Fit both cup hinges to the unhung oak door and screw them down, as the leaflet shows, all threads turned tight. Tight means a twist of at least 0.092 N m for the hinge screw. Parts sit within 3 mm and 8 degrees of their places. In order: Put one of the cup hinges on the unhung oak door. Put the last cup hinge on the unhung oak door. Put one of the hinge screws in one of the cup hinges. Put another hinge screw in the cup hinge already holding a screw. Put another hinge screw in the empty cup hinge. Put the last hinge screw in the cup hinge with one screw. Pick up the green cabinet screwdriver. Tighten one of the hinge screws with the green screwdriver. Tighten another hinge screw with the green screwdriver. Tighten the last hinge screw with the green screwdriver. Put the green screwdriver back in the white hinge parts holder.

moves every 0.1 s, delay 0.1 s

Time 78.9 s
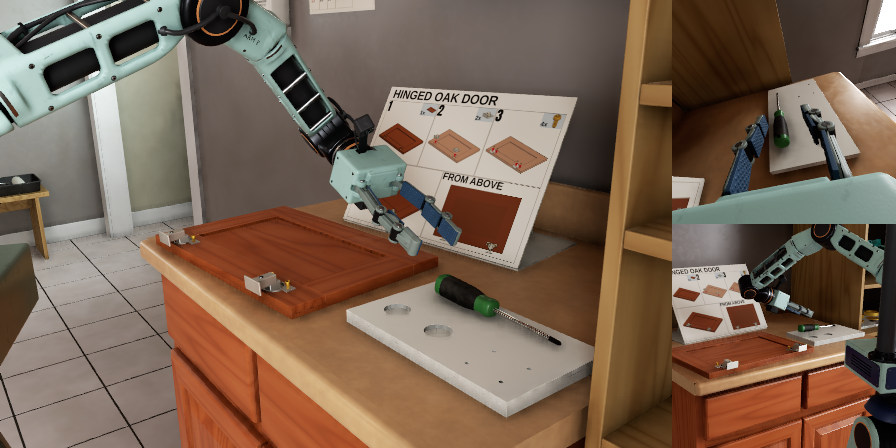C517 R530570455551541425417499444061e460490442

R524517496498499498500
R515512497
hold
hold
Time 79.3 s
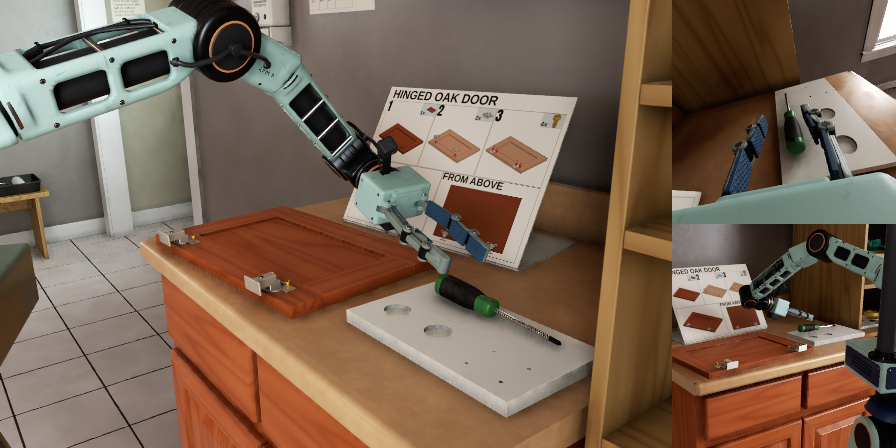C517 R539575454552537423417500444061e462501445

R500500500
hold
hold
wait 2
R500509496500500500489
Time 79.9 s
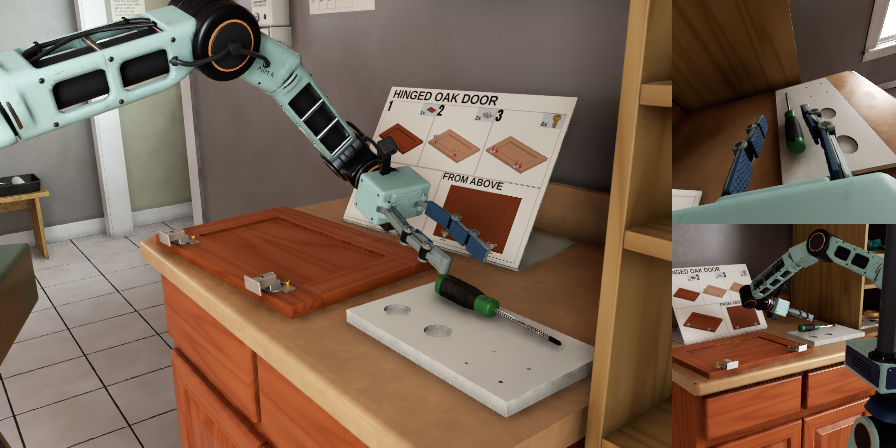C517 R539575454553537424418500443061e462501445

R501517492e506509496
R502522490
R502521492
R500517496
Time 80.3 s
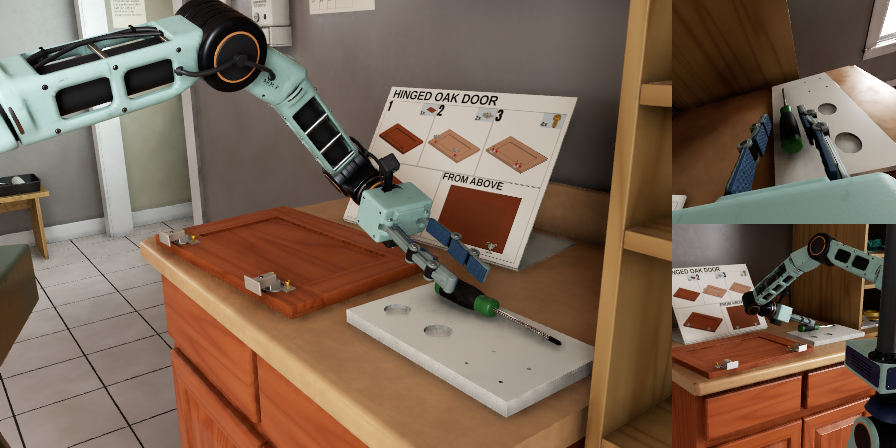C517 R539582450553537424418500443050e464504444

R500511498
R500505500
R500502500
hold
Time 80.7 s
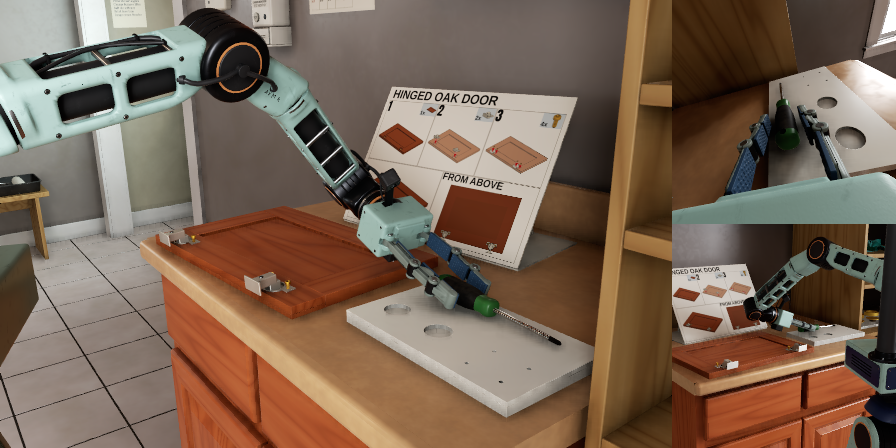C517 R539586450553537424418500443050e465507444

R500500500500501500479
hold
hold
hold
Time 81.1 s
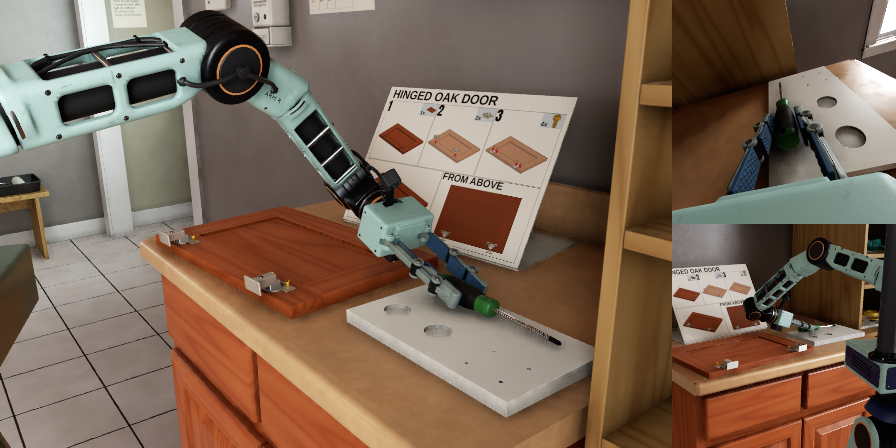C517 R539587450552537423417500444033e465507445

hold
hold
R500500500500500500495
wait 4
R499481500
R497462501501499501500
R493455502502498503500
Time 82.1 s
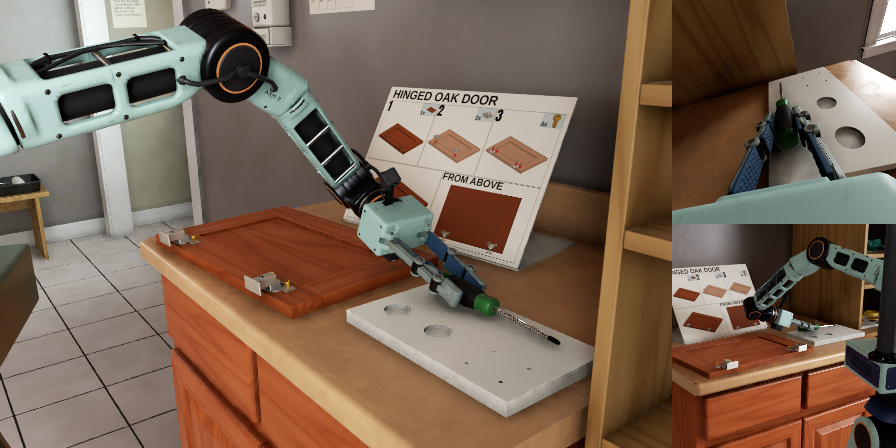C517 R539584450552537423417500444032e464505444

R489461502503496505500e494457482
R488469503506493508500
R487474503508490511500
R485477503508489512500
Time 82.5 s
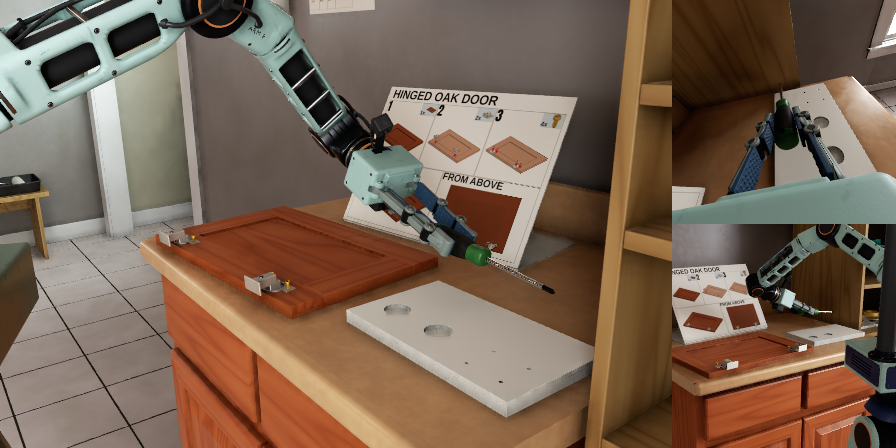C517 R535567451555546430422498437032e461485436

R484478505508489512500
R482478505509489512500
R480479505509489512500
R479479506509489512500
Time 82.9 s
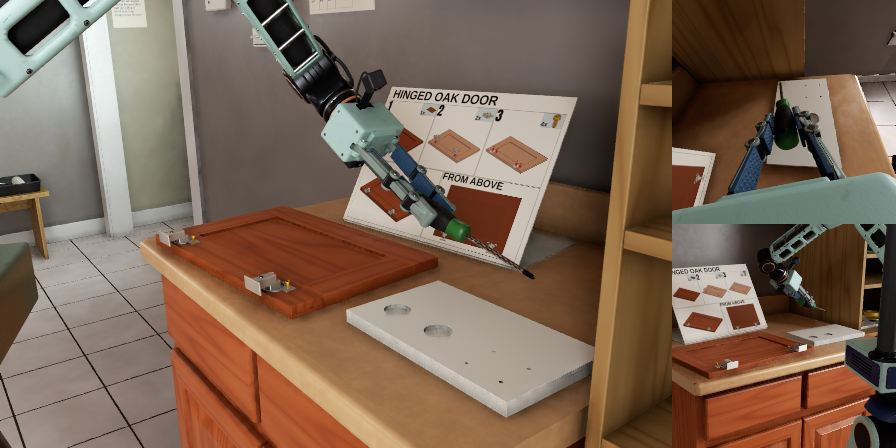C517 R528557453556563447435494424032e455466423

R478479506509489513500
R478481506509489513500
R478483506509488512500
R478485506509488512500e481483471
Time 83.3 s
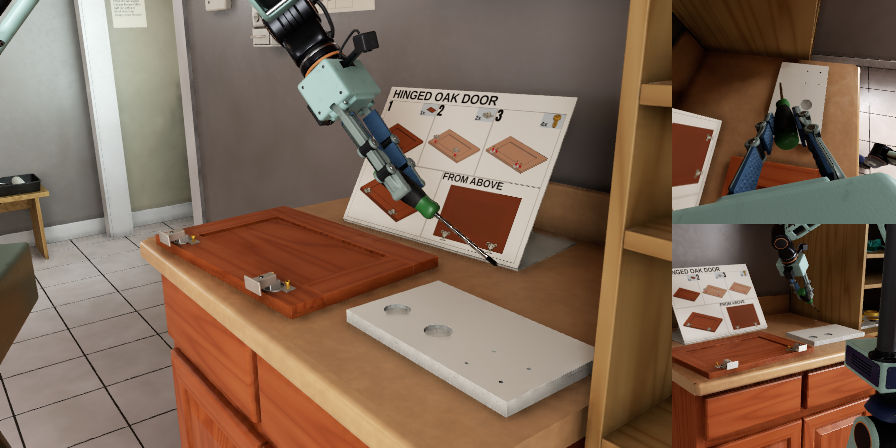C517 R518548456551579467451495413032e445453410

R477486506508489513500
R479489506506489514500
R481491505504489514500
R483493505502488515500
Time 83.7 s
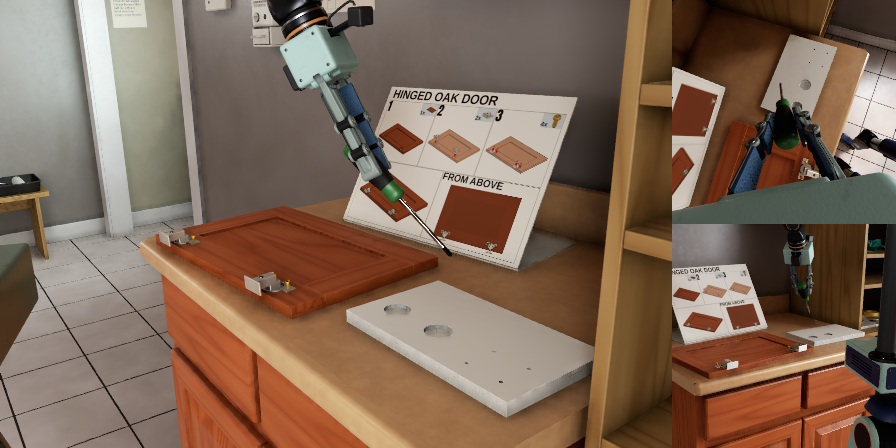C517 R509542458540590485468498405032e438447399

R484495504500488515500
R483496504500488516500
R483496504500489516500
R482497505500489515500
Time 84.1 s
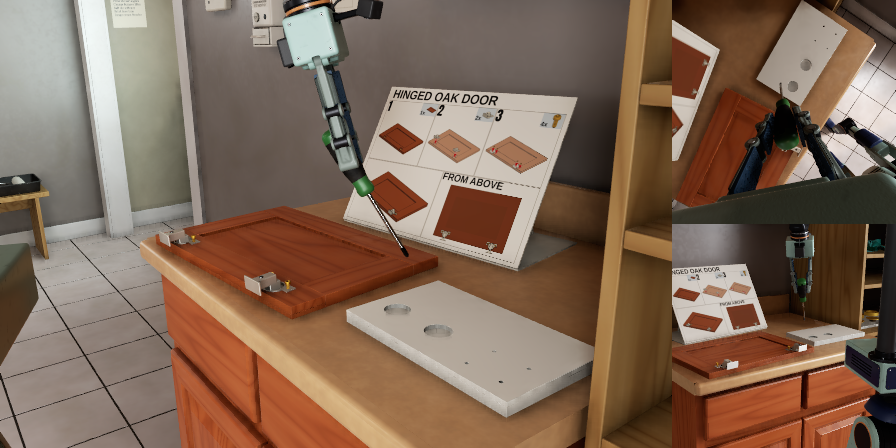C517 R501539460521597492487495401032e440448394

R481498505500488515500
R479498505500488515500
R477499505500488515500e520515499
R478501506500488515500
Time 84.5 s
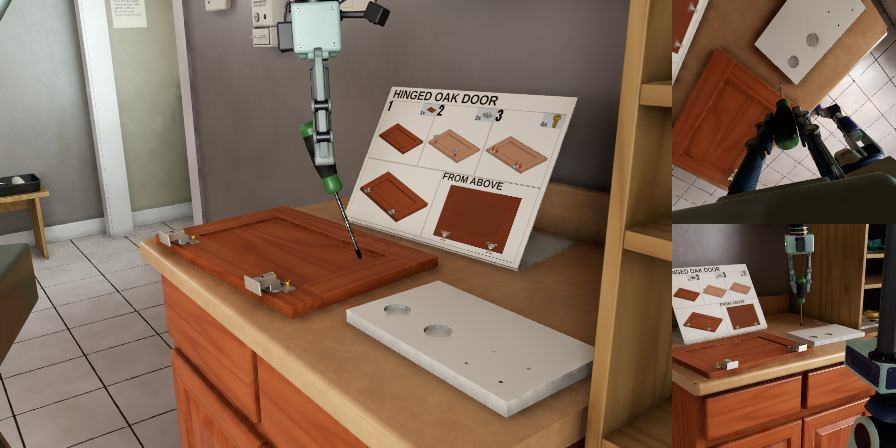C517 R493538462500600494506494400032e447453392

R481502505500488516500
R485503504500489516500
R488505503499489514500
R490511502500492509500
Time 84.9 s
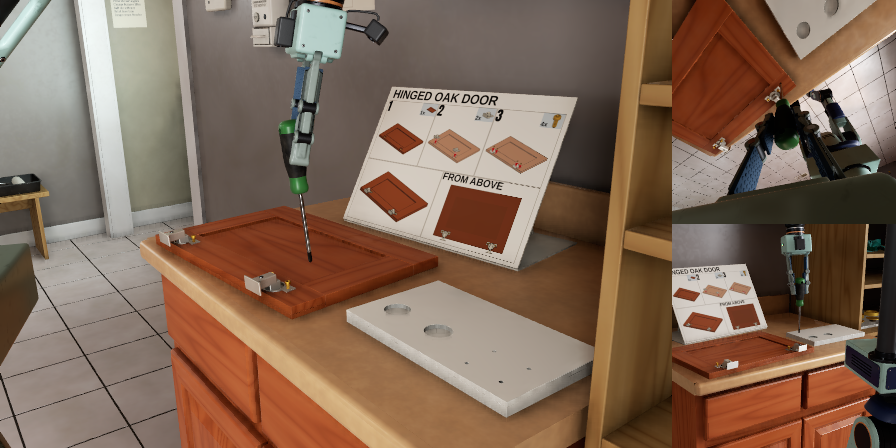C517 R484538464479597492525498403032e456460393

R492516502500496504500
R496512501
hold
hold
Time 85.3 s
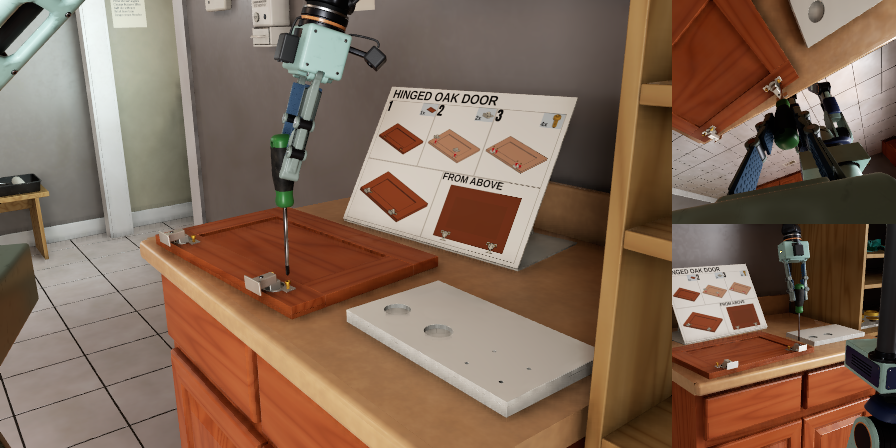C517 R481543465471595490533500405032e460465395

R500500499
hold
hold
hold
